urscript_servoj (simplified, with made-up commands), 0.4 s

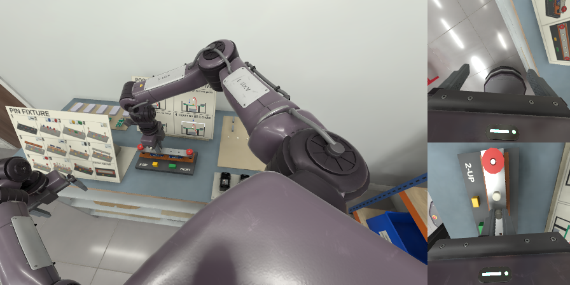R joints 94 31 -118 72 -66 11 100, 570 -227 88, 0 0 -100, 55 -84 0, 12. L joints 39 -8 2 63 -33 -104 36, 621 128 106, 0 0 -100, 0 -100 0, 110. Torso joints 776. Base. Head -49 52. Camera 107 -58 680, 40 -47 -79, -76 -65 0
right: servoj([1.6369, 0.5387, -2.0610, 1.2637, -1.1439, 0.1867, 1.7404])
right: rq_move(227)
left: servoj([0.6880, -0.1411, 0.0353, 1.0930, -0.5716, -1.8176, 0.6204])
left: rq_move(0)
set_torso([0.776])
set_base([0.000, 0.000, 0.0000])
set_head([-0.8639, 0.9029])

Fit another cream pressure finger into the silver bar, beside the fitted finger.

right: servoj([1.6369, 0.5400, -2.0604, 1.2672, -1.1447, 0.1846, 1.7422])
right: rq_move(193)
set_base([0.000, 0.000, -0.0001])
